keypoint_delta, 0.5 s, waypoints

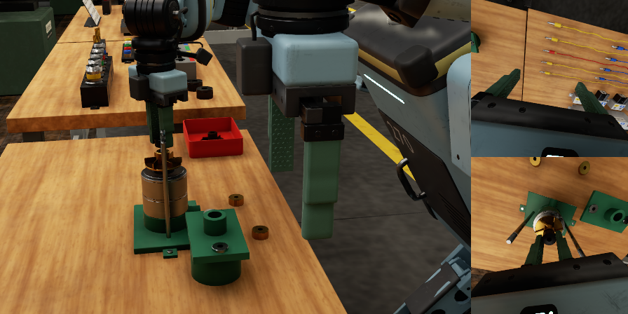R -131 341 956, 1 100 -1, 62 -1 -78, 25. L 46 189 419, 0 100 0, 13 0 -99, 110. Base. Camera 516, 0 37 93, 100 1 0

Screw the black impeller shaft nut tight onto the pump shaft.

R500506500512500497488500503 L500500500 B500500500
